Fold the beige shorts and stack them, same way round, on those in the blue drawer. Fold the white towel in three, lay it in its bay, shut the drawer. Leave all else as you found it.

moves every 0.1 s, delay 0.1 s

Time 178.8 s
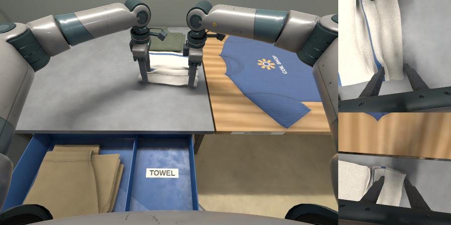C555 R526624383500600500491500400063e597552337 L475624390500600500490500400062e407556339 E500554

R500505498500500500497 L499506498500499500497
R500503498
R500502497500500500497 L499504497499500500497
R500502495 L499504494498500500500
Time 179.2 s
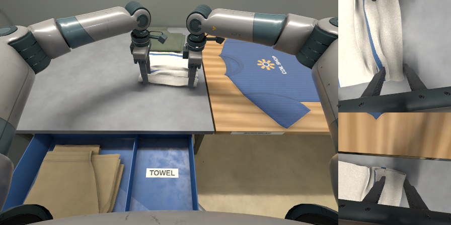C555 R526626383500600501491501400057e597553337 L475626390500600502491502400057e406558339 E500554

R499502492499499500497 L498504489498499500497
R499502490 L498504485
R499502487498498500497 L497504481498498501497
R498502484499498500500 L497504478498498501500
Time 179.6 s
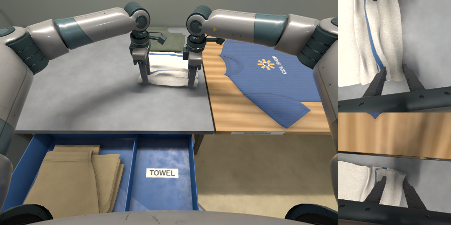C555 R525626381500600501492501400052e598553337 L475626388501600502492502400051e405558338 E500554

R498502482499497500497 L497504475498497500497
R498502481499497500500 L497504473498497500500
R498502480498497500497 L497504472498497500497
R498502480498497500500 L496504472
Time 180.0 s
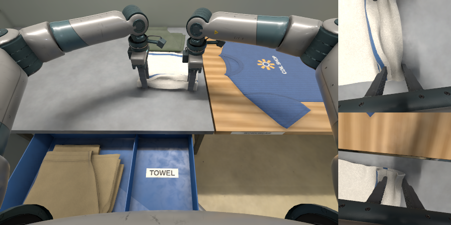C555 R525626377500600502494502400046e600553336 L474626381500600502494502400046e401558337 E500554

R498502481498497500497 L496504473498497500497
R498502482 L497504474
R498502484499498500497 L497504477498497501497e493500497
R498502486499498500500 L497504479
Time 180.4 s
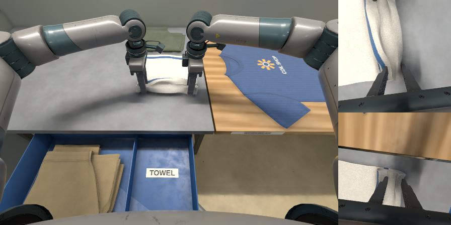C555 R524626371500600501498501400041e601553335 L473626373501600502497502400041e396559335 E500554

R499502488499498500497 L498503484497498501497
R500502491 L498503487
R500502494498499500497 L499504492498499500497
R500501496 L499503495498500500500
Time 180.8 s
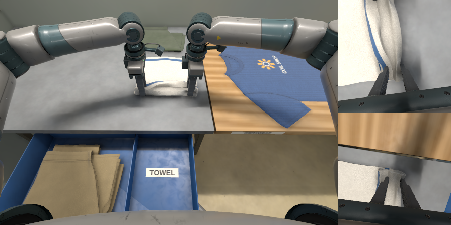C555 R524626368500600502499502400036e602553335 L473625369500600502500502400036e395558334 E500554

R500497498498500500497 L499499497498500500497
R500492500 L499493499
R500484502499500500497 L499486501499500500497
R501477503 L500479503
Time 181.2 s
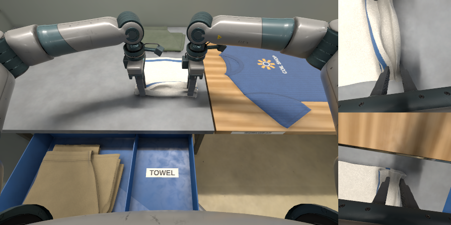C555 R524625367500600500500500400030e602552335 L473625368500600501500501400031e394557334 E500554

R501476503500500500497 L500477503500500500497
R501480502 L500479503
R500487501500500500497 L500487501500500501497
hold
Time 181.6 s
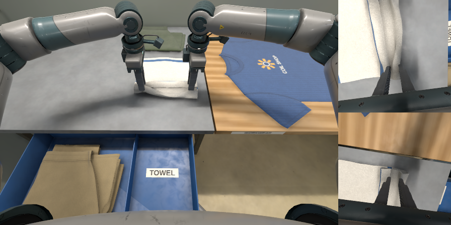C555 R524618368500600500500500400024e602549335 L473618369500600500500500400025e395554334 E500554

R500497500500500500497 L500497499500500500497
hold
R500499499500500500497 L500499499500500500497
hold
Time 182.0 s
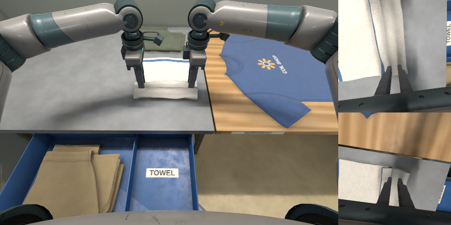C555 R524617369499600500500500400018e602548335 L473617369500600500500500400019e395553334 E500554

R500499499500500500497 L500499499500500500497
hold
R500500499500500500497 L500499499500500500497
hold
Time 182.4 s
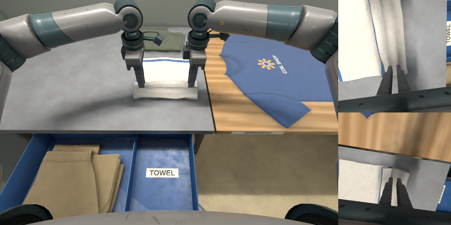C555 R524617369499600500500500400012e602548335 L472617369500600500500500400013e395553334 E500554

R500500499500500500497 L501499499500500500497
hold
R500499500500500500540 L500499500500500500539
R501499503501500500540 L499500504
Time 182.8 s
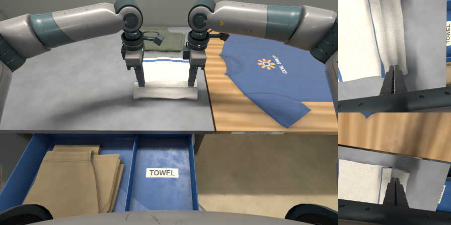C555 R524617369500600500500500400002e602548335 L473617369500600500500500400004e395553334 E500554

R501500508501500500540 L499500508
R502501514500501500511e495499502 L499501515500501500500
R503502520 L498502522
R504502526 L497503528
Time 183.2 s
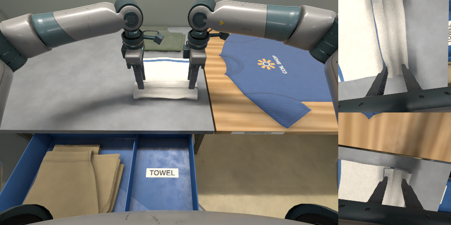C555 R524617371500600500500500400043e602548335 L472617372500600500499500400043e396553335 E500554

R505503529 L496503531500501500500
R506503531501501500500 L496503533
R506504531 L496503533501501500500
R505504529501501500500 L497504531501501500500
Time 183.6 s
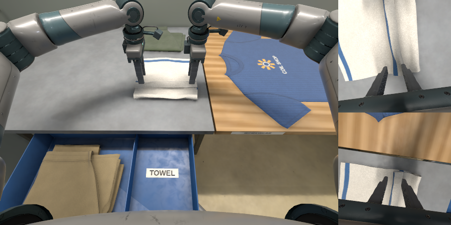C555 R526618380499600499499499400043e599548336 L471618381500600499498499400043e400554336 E500554

R504505525 L497505527
R503505519501501499500 L498505521
R502505513 L498505514
R501506507 L499506507
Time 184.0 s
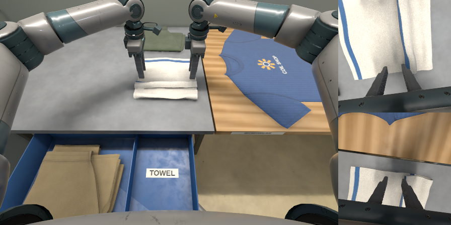C555 R527620389500600499498499400043e595550337 L471620391500600499497499400043e404555338 E500554

R501508502 L499508502
R501510500 L500511500
R500512499 L500512499e503505501
R500512499 L500512499
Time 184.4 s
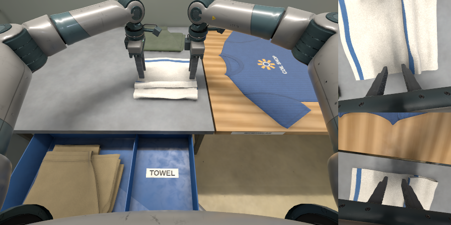C555 R527623391500600500497500400043e594551338 L470623393500600500497500400043e405557338 E500554

R500511499 L500511499
R500509499 L500509499
R500506499 L500506499
R500504499
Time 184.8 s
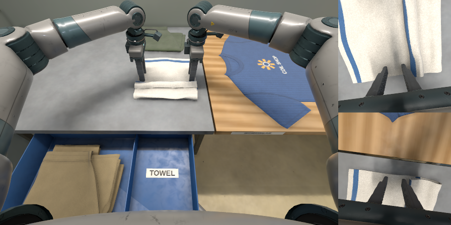C555 R527627391500600500497500400043e594553338 L470627393500600500497500400043e405558338 E500554

hold
hold
R500503499499500500497 L500503499500501500497
L500503499500501500508
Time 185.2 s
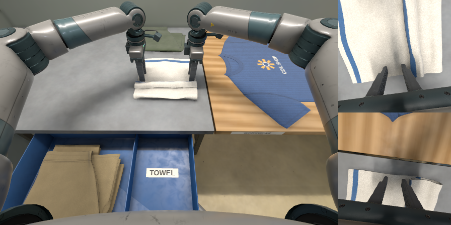C555 R527627392500600500497500400043e594554338 L470627393500600500497500400043e405558338 E500554

R500503499500500500497 L500502499500500500497
hold
R500502499500500500497
L500502499500500500497
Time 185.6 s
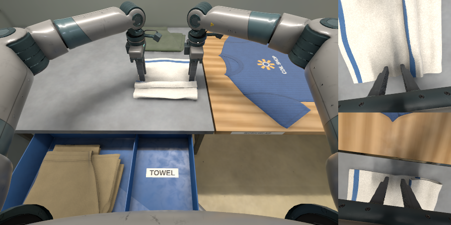C555 R527627392500600500497500400037e594554338 L470627393500600500497500400037e405558338 E500554

R500502499500500500497
L500502499500500500497
R500503499500500500497
L500503499500500500497
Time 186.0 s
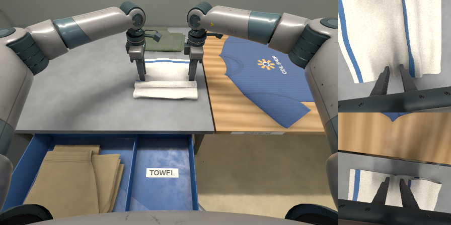C555 R527627392500600500497500400031e594554338 L470627393500600500497500400032e405558338 E500554

R500503499500500500497
L500502499500500500497
R500503499500500500497
L500502499499500500497
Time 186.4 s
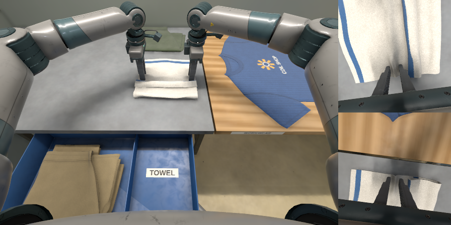C555 R527627392500600500497500400026e593554338 L470627393500600500497500400026e405558338 E500554

R501502499500500500497
L500503499500500500497
R501502499500500500497
L500502499500500500497
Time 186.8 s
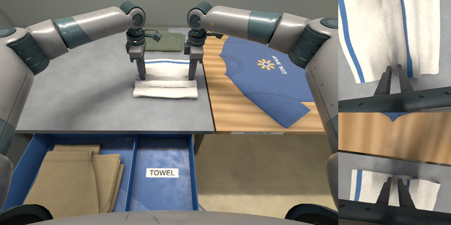C555 R527627392500600500497500400020e594554338 L470627393500600500497500400020e405558338 E500554

R500503498500500500497
L500502499500500500497
R500503498500500500497 L500502499500500500500
L500503499500500500497
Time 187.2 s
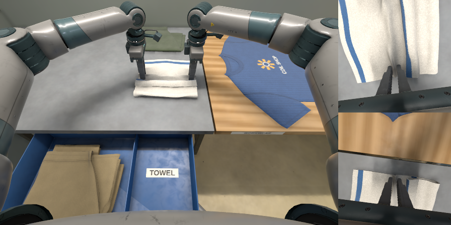C555 R527627392500600501497501400014e594554338 L470627393500600500497500400015e405558338 E500554

R501503499499500500497
L500502499500500500497
R501503499499500500497
L500502499500500500497
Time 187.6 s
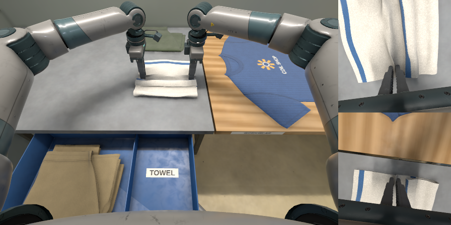C555 R527627392500600500497500400008e594554338 L470627394500600500497500400009e405558338 E500554

hold
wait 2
R500502499500500500508
L500502498499500500496
hold
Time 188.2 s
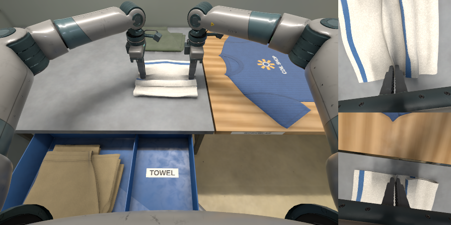C555 R527627392500600500497500400005e594554338 L470627394500600501497501400005e405558338 E500554

hold
L500502499500500500508
hold
L500502499500500500508
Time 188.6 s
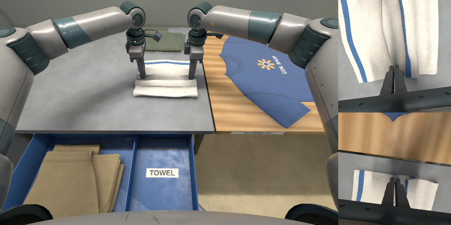C555 R527627392500600500497500400005e594554338 L470627393500600500497500400005e405558338 E500554

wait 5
R500501499500500500507 L500501498500500500507
R500500499 L500500498
R500498499 L500498499
R501495498 L500495499
R501492498 L500492499
R500489498 L500489498
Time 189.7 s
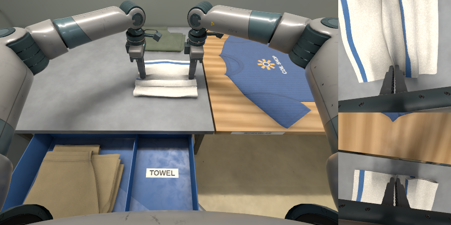C555 R527627391500600500497500400005e594553338 L470627393500600500497500400005e405558338 E500554

R500485499 L500485498
R500482499 L500482499
R500479499 L500479499
R500477499 L500477499
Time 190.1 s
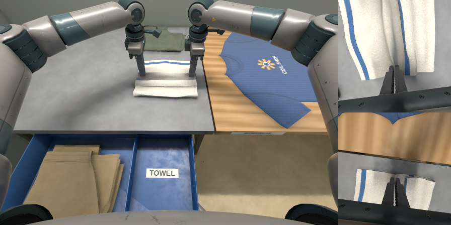C555 R527623391500600500497500400005e594551338 L470623393500600500497500400005e405556338 E500554

R500474499 L500474499
R500472499 L500471499
R500469499 L500469499
R500468498 L500469499e504481501
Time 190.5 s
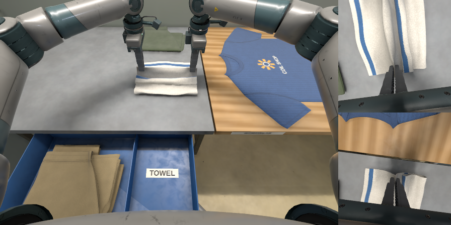C555 R527615391500600500497500400005e594547338 L470615393500600500497500400005e405552338 E500554

R500467499 L500468499
R500467499 L500466499
R500466499e496480499 L500465499
R500466499 L500466499
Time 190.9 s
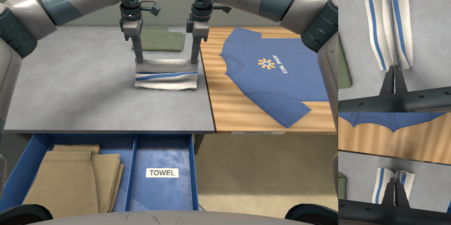C555 R527604391500600500497500400005e594541337 L470604393500600500497500400005e405545338 E500554

R500466499 L500466499
R500467499 L500468498
R500468499 L500468499
R500469499 L500469499
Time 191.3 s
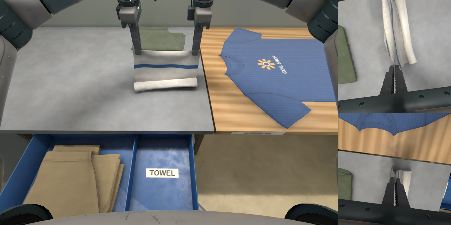C555 R527594391500600500497500400005e593535337 L470593393500600500497500400005e406540338 E500554

R500471498 L500470498
R500472499 L500472499
R500475499 L500475499
R500477499 L500478499
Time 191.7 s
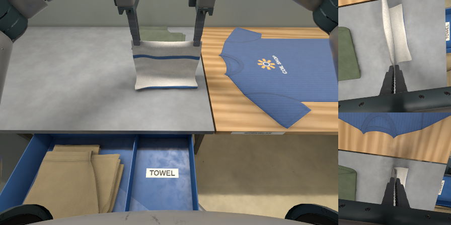C555 R527584391500600500497500400005e592530336 L470584393500600500497500400005e408535338 E500554

R500481498 L500481499e505487499
R500484499 L500484498e505485499
R501488499 L500488498e503486498
R501491499 L500491499e503487498
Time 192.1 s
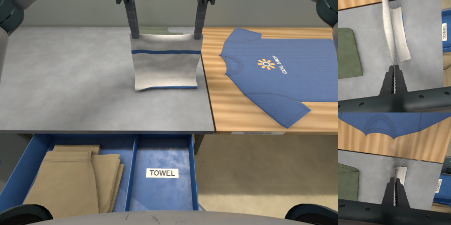C555 R527578391500600500497500400005e591526336 L470578393500600500497500400005e409530337 E500554

L500495499
hold
hold
hold
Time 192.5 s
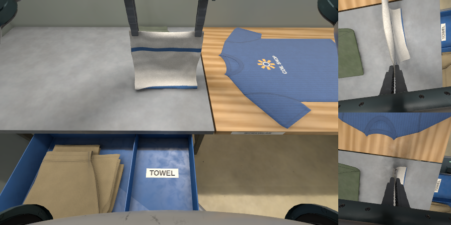C555 R527576391500600500497500400005e590525336 L470576393500600500497500400005e409527337 E500554

hold
hold
hold
hold
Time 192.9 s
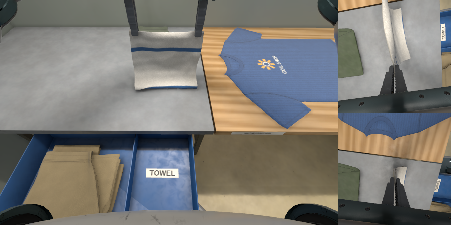C555 R527576391500600500497500400005e590525336 L470576393500600500497500400005e409526337 E500554

hold
hold
hold
hold
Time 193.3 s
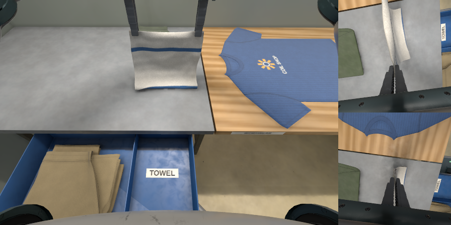C555 R527576391500600500497500400005e590525336 L470576393500600500497500400005e409526337 E500554

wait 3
R500495499e497497501 L500495499e503497501
R500487499e497490501 L500488499e503490501
R500478499e497481501 L500478499e504481501
R500470498e496475501 L500469498e504475501
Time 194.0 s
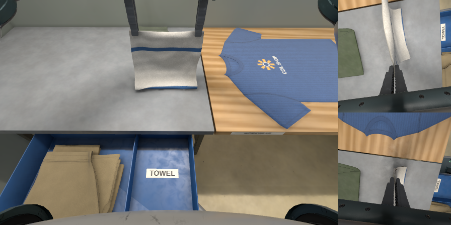C556 R528575391500600500497500400005e590525336 L470575393500600500497500400005e409526336 E500554

R500468498e496473501 L500467498e504473501
R500470498e496474501 L500469498e504474501
R500474499e497477502 L500474499e504477502
R500473499e497476502 L500473499e504476502
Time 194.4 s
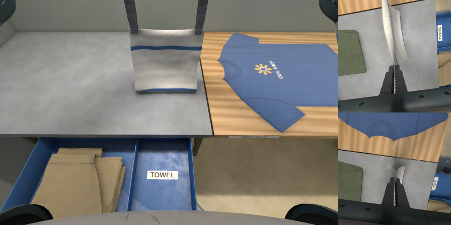C555 R527574391500600500497500400005e590524336 L470574393500600500497500400005e409525336 E500554

R500472499e497475502 L500472499e503474502
R500470498e497473501 L500470499e503472501
R500472498e497475501 L500472498e503474501
R500475498e497477501 L500475498e503477502
